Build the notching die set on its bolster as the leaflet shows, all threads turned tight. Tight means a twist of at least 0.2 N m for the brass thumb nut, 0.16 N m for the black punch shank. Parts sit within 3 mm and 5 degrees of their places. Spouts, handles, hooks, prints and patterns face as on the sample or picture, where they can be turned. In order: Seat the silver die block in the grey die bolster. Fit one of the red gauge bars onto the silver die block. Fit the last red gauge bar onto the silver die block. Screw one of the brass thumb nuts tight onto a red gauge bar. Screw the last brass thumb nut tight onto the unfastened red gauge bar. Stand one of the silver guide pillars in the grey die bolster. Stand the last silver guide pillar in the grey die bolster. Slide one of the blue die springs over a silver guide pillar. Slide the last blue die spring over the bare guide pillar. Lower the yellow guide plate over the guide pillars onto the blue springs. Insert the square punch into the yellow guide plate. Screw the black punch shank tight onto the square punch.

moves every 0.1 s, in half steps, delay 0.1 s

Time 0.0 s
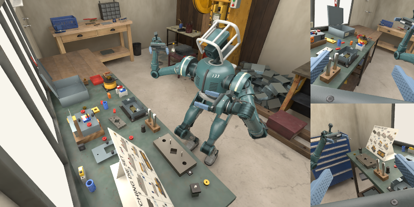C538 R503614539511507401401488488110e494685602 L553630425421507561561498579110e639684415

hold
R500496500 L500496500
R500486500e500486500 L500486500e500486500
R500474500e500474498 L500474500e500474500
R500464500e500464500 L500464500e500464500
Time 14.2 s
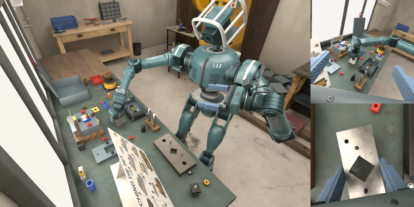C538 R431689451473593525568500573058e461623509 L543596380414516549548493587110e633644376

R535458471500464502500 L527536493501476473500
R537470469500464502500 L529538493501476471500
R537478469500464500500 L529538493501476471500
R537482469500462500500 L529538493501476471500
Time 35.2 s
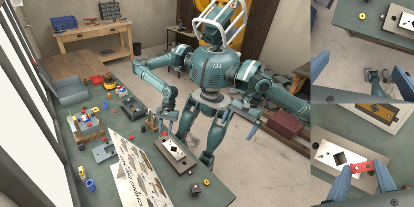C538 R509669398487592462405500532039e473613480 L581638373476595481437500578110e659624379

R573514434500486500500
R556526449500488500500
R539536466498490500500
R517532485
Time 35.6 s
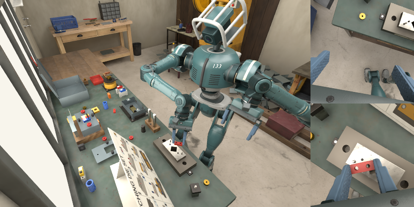C538 R525672384491592461402500521039e485616466 L581638373476595481437500578110e659624379

R505524495
R498512500
hold
hold
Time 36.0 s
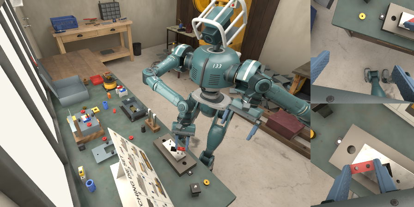C538 R527678381492591460402500519039e487619464 L581638373476595481437500578110e659624379

R500500500
hold
R498504498500502500500
R496510499500504500500
R496514499
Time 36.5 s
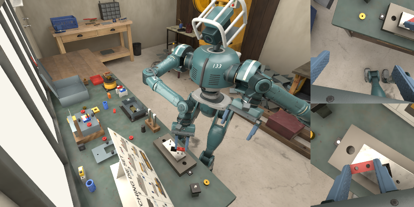C538 R526678381491591460402500520039e487619464 L581638373476595481437500578110e659624379

R498512498498502498500
R498512498
R498512498500502500500
R500510500
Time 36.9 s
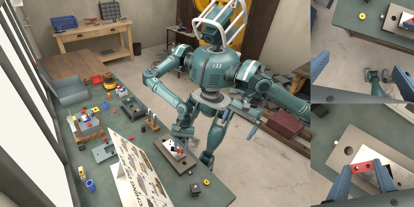C538 R526681381492591459402500521039e487621464 L581638373476595481437500578110e659624379

R500508500
R500506500
hold
hold
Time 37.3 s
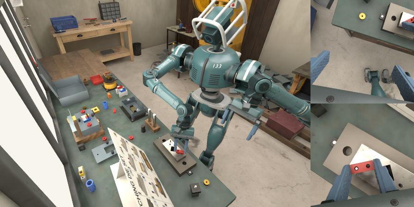C538 R526683381491591460402500522039e487622464 L581638373476595481437500578110e659624379

hold
R500504500
R500508500
R500512500
R500514500
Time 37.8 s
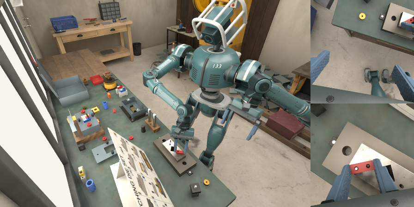C538 R526684381491591460402500522039e488623464 L581638373476595481437500578110e659624379

R500512500
R500508500
R500508500
hold
hold
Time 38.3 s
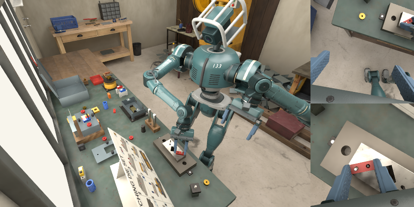C538 R526686381491591459402500522039e488624464 L581638373476595481437500578110e659624379

R500508500500500500519
hold
hold
R500504500
hold
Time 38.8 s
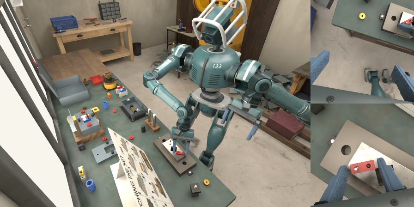C538 R526686381491591459402500522056e488624464 L581638373476595481437500578110e659624379

hold
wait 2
R498498500
R498490500
R496472503
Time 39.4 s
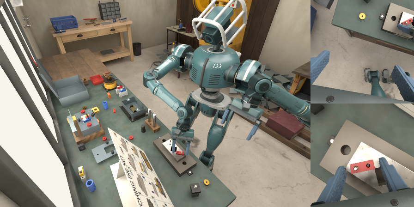C538 R526686381491591459402500522058e488624464 L581638373476595481437500578110e659624379

R491456508e489468506
R475454521500498500500
R455466541502496500500
R437480556502496500500
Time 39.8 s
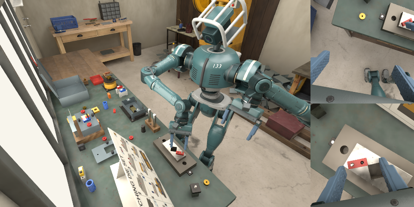C538 R522677385491591459402500521058e484619466 L581638373476595481437500578110e659624379

R428490564500496500500
R425498569502494500500
R423504569502494500500
R421506569502496500500
